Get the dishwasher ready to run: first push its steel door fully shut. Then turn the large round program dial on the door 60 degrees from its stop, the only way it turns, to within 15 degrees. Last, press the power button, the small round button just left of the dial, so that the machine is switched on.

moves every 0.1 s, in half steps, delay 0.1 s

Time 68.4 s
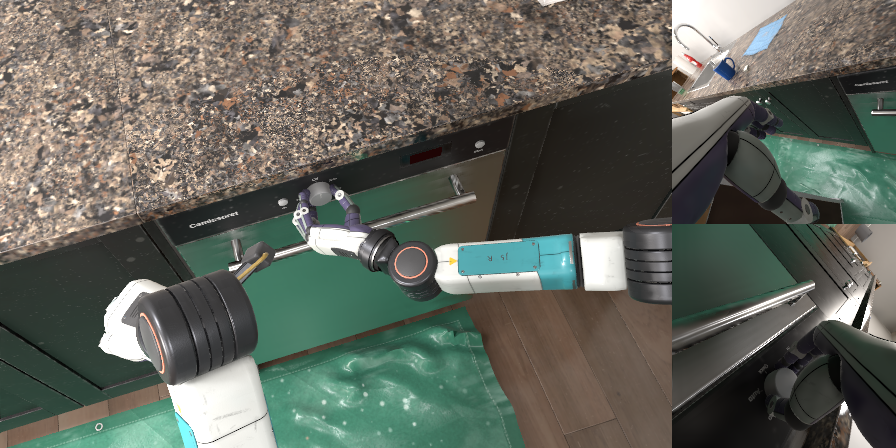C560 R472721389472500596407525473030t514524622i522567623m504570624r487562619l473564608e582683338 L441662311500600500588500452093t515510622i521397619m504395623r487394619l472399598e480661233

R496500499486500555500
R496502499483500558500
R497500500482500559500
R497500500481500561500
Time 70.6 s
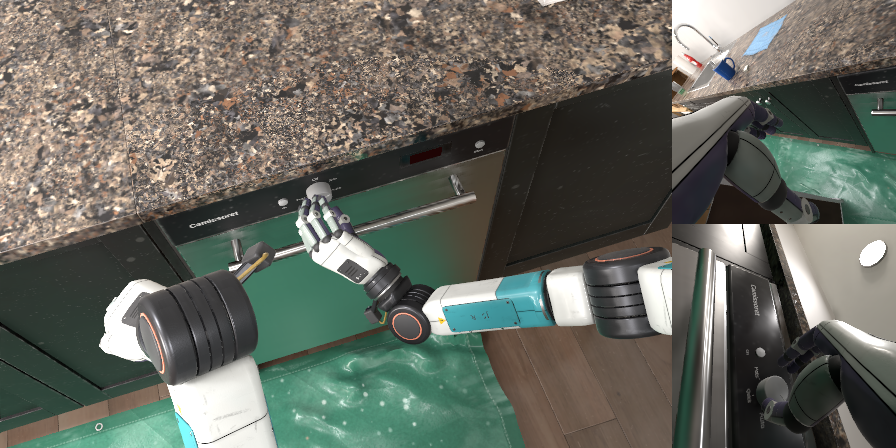C560 R471721382472502596422441479046t515517622i521578623m503579623r487573619l473574608e570686328 L441662311500600500588500452093t515510622i521397619m504395623r487394619l472399598e480661233

R439502484493498480500
R461500488495498486500l500501500
R488502496 L498502499
R498504503t500501500 L498504503
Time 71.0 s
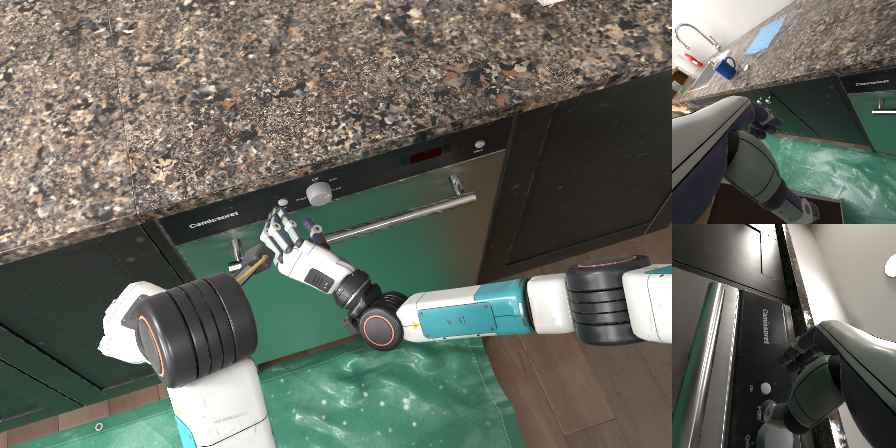C560 R460721377472510596415452480047t515516622i521579623m504579623r487579619l473580607e564685326 L441662310500600500588500452093t515510622i521397619m504395623r487394619l472399598e480661232

R499504504 L496504505
R499500502
hold
hold
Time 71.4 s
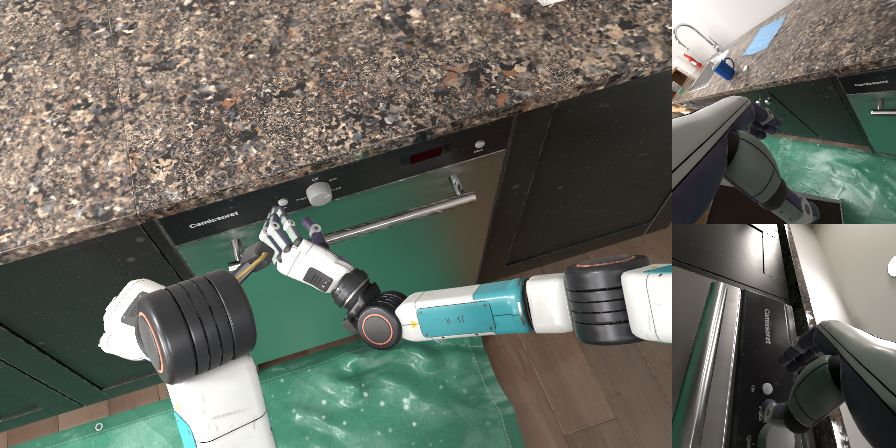C560 R460721378473510596415452481047t515517622i521578623m504579623r487579619l473580607e564685326 L441662311500600500588500452093t515510622i521397619m504395623r487394619l472399598e481661233

Rt515505501i500508499m500504501r500501500
R494504498t541527494i502529494m500518501r500511500l498504499 L494504495
R492502497t552549479i504550480m500550491r498532496l495512497 L494502495
Rt537564463i504546476m500562477r497548485l491528487
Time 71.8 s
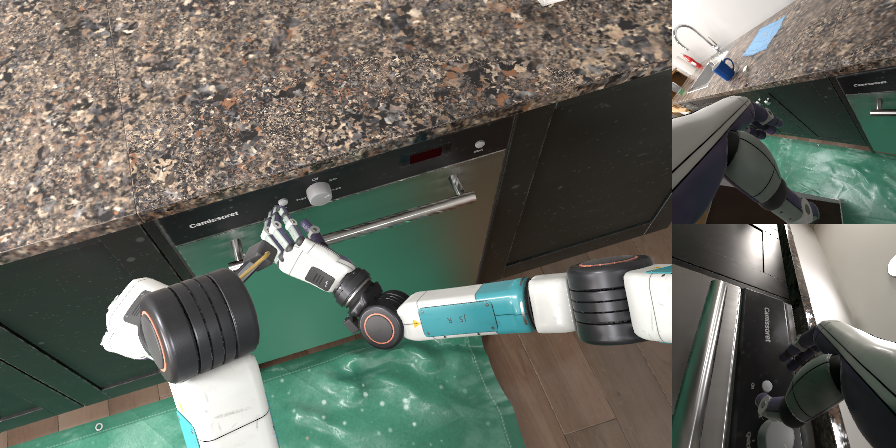C560 R460721378473510596415452481048t533524623i522589622m504584624r487582619l472581607e564685326 L442662311500600500588500452093t515510622i521397619m504395623r487394619l472399598e481661233

R498502499t501564456i504533475m500544479r496544479l490532480 L497502500
Rt485543469l493526479
Rt489518487i501504496m500508492r499510492l497510490 L498502499
Rt495501501i496489511m500499500r500505495l499503496
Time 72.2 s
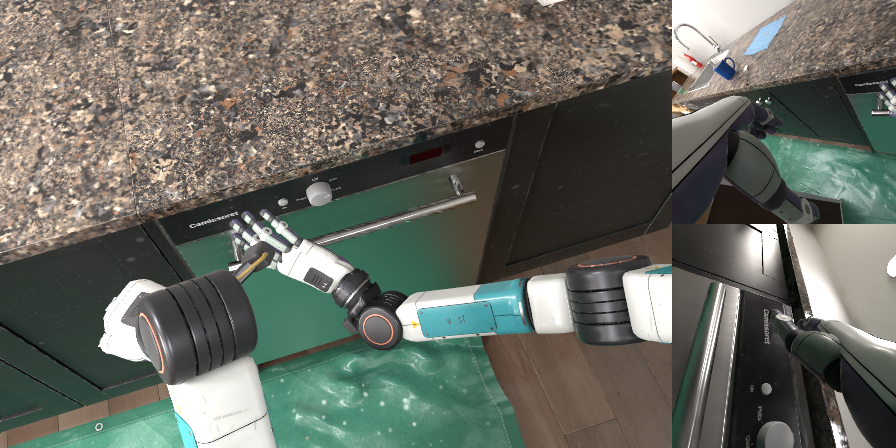C560 R460721378472510596415452480028t564598578i527638594m504644604r483633601l462614588e564685326 L441662311500600500588500452093t515510622i521397619m504395623r487394619l472399598e480661233

R497504500t497486510i491462526m499465519r500486511l500494505
Rt489473513i492433526m500417515r503438518l503469517
Rt478461507i496426513m502404487r506409498l513433509
Rt470458496i499451502m503429467r508418472l517427486
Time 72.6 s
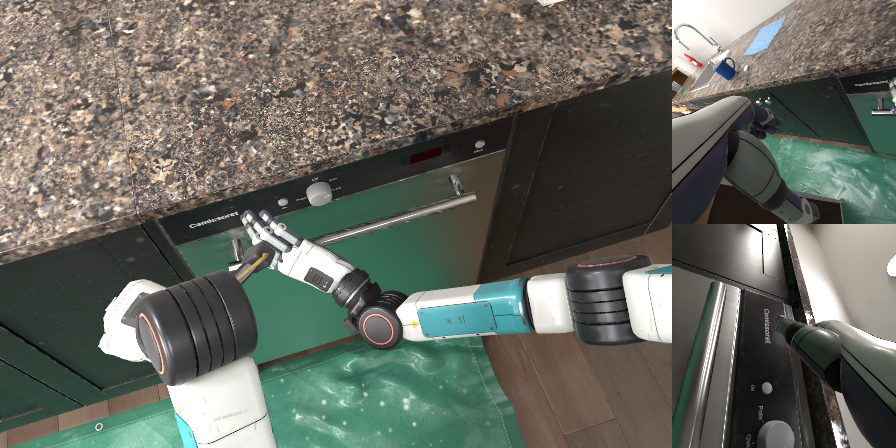C560 R460721378472510596415452481000t551583588i518589622m503587623r485597618l463598598e564685326 L441662311500600500588500452093t515510622i521397619m504395623r487394619l472399598e480661233

Rt477470493l511449473
Rt486485495r502485481l508480479
Rt493493496i500498499m500497495r501495492l505495488
R497502500i500497499r500497493l503498494
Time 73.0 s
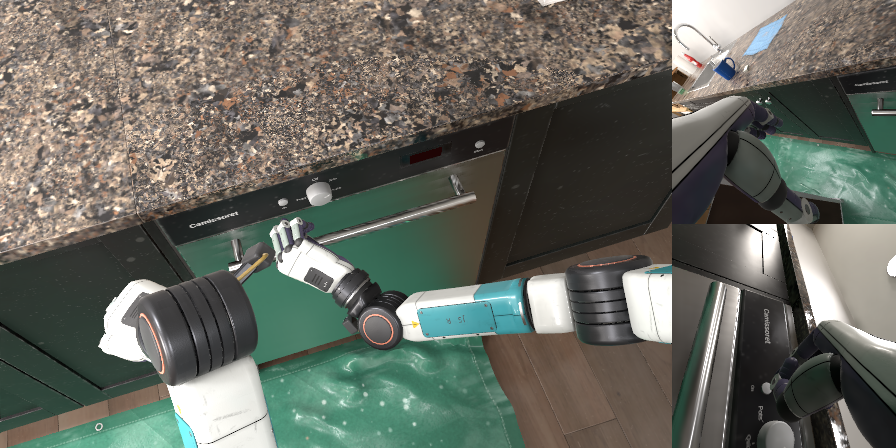C560 R460721378472510596415452481000t525548583i517555621m506537590r491534586l478534577e564685326 L441662311500600500588500452093t515510622i521397619m504395623r487394619l472399598e480661233

R498504516t498498498i500496499r500498494
R498504532m500500499l501499498
R494504534
R491504528
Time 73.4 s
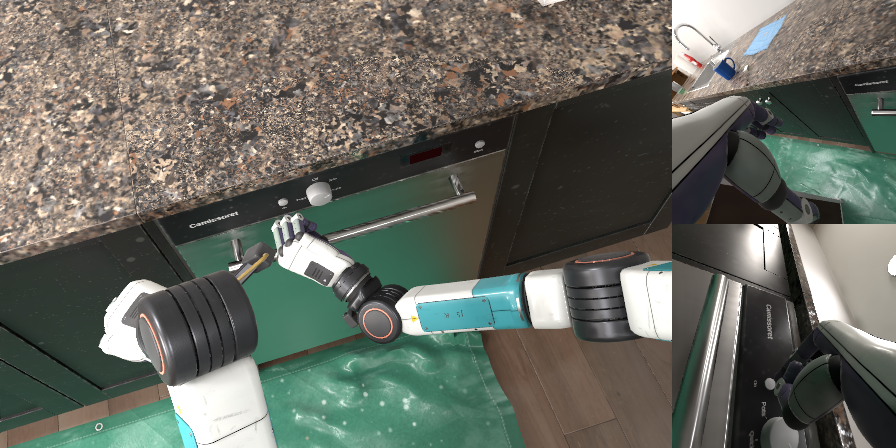C560 R460721383473510596415452481000t522545580i518551620m506536587r491531579l481532571e562683328 L441662311500600500588500452093t515510622i521397619m504395623r487394619l472399598e480661233

R489502524i500499500
R491502521
R495502514
hold
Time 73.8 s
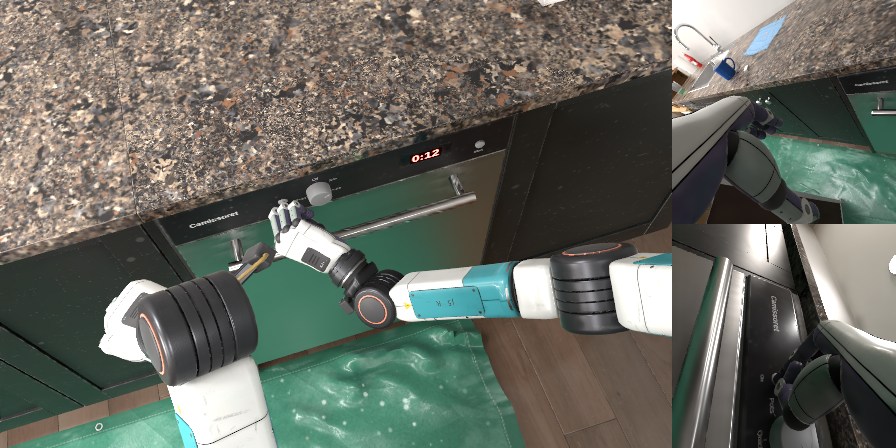C560 R458721386472510595415451480000t522545580i518548619m506536587r491531579l481532571e559681329 L442662311500600500588500452093t515510622i521397619m504395623r487394619l472399598e480661233

hold
R507504485498502499500i499503501
R520502455i499504501
R532496429496500502500i500501500
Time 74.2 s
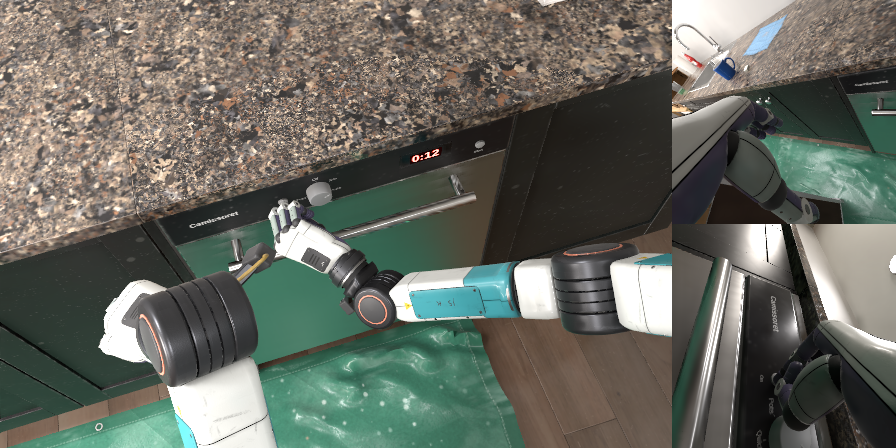C560 R459721385472511595415452481000t522545580i518549619m506536587r491531579l481532571e560682328 L441662311500600500588500452093t515510622i521397619m504395623r487394619l472399598e480661233

R542488416493500502500
R546486417490502503500i500499500
R545484421489502504500i500498500
R540486432490500503500
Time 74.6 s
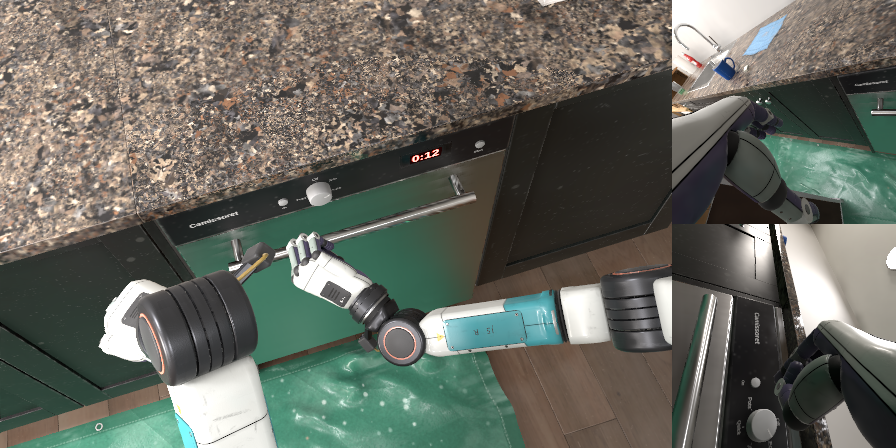C560 R468719368473516595415449484000t522545580i518550619m506536587r491531579l481532571e577690324 L441662311500600500588500452093t515510622i521397619m504395623r487394619l472399598e480661233

R533488447493500502500i500499500
R518494471496502502500i500501500
R505500491
hold
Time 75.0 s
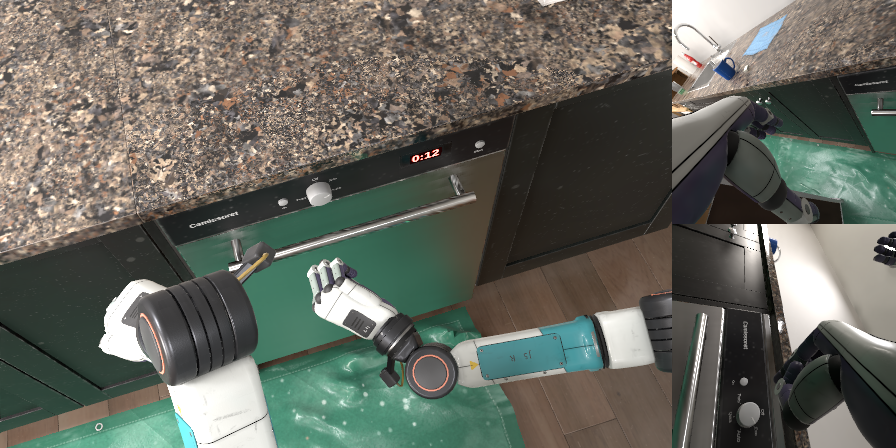C560 R475716357473521594416447488000t522545580i518550619m506536587r491531578l481532571e587693319 L442662311500600500588500452093t515510622i521397619m504395623r487394619l472399598e480661233

hold
hold
Rt499499507i499508502m500502503r500500501
Rt497490527i499520504m499512519r499504514l499502505
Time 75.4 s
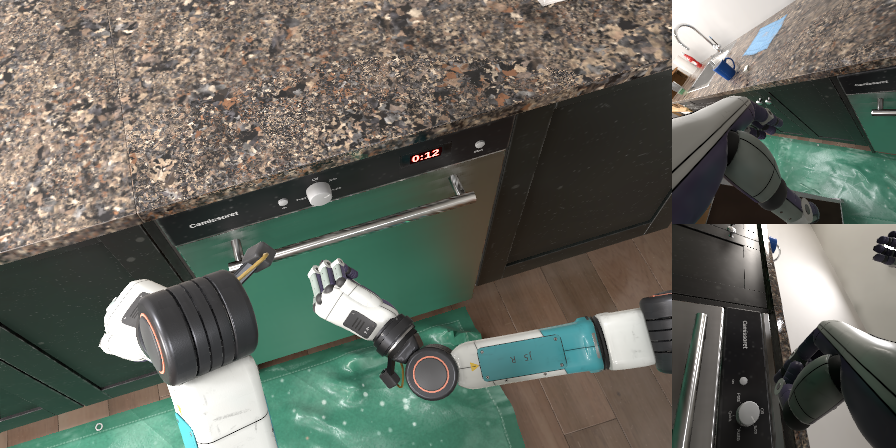C560 R475716357473521594416447488000t522545580i518550619m506536587r491531579l481532571e587693319 L441662311500600500588500452093t515510622i521397619m504395623r487394619l472399598e480661233

Rt495466540i500539503m498539534r497523535l497509521
Rt494449533i502544498m498560531r497549541l493540534
Ri504532496r498561526l491560524
Rt498475502i504516496m500532502r499552507l495556506
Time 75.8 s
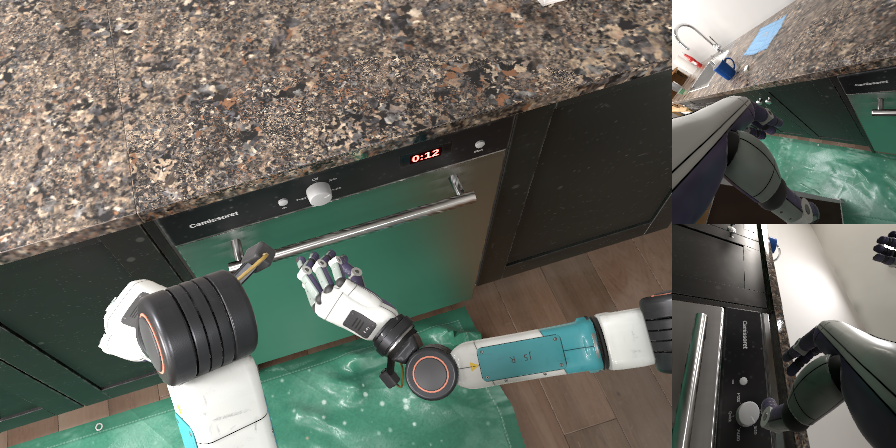C560 R475716357473521594416447488066t516507622i518594622m504583623r488564619l473553602e587693319 L441662311500600500588500452093t515510622i521397619m504395623r487394619l472399598e480661233

Rt500489499m500514498r500526498l498534493
Rm500507499r500512497l501514494
Rr500505498
hold
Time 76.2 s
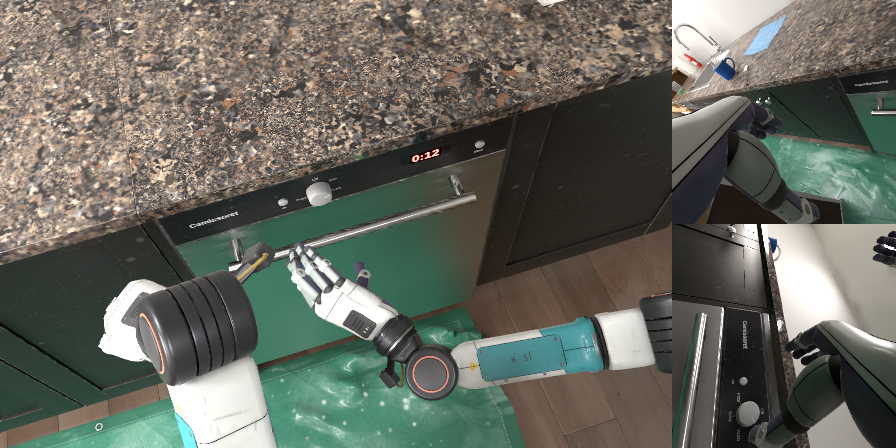C560 R475716357473521594416447488093t515491622i521603619m504605623r488603620l471600599e587693319 L441662311500600500588500452093t515510622i521397619m504395623r487394619l472399598e480661233

hold
hold
hold
hold
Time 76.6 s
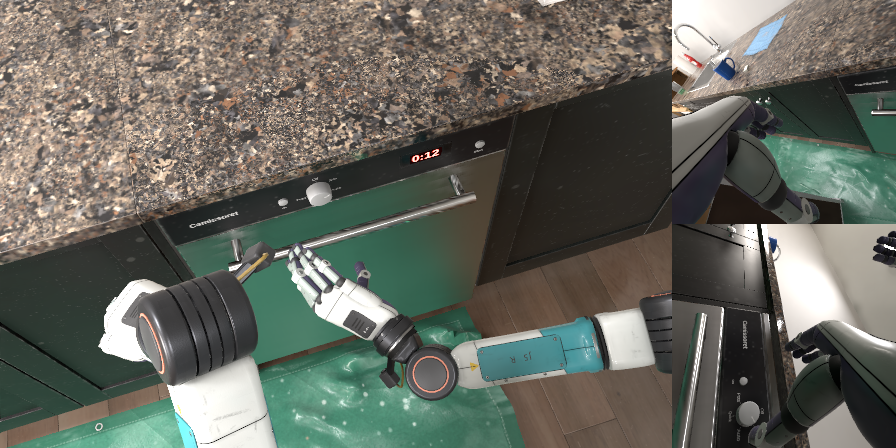C560 R475716357473521594416447488093t515490622i521603619m504605623r487605619l472601599e587693319 L441662311500600500588500452093t515510622i521397619m504395623r487394619l472399598e480661233

hold
hold
hold
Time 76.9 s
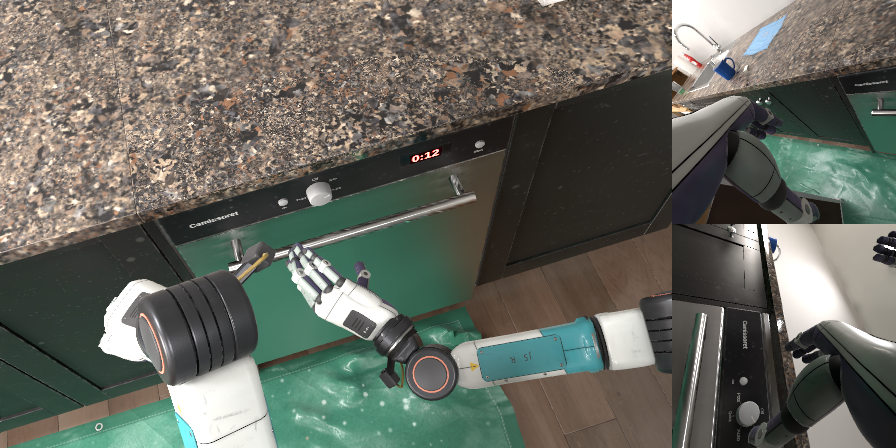C560 R475716357473521594416447488093t515490622i521603619m504605623r487605619l472601599e587693319 L441662311500600500588500452093t515510622i521397619m504395623r487394619l472399598e480661233

hold
hold
hold
hold
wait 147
done
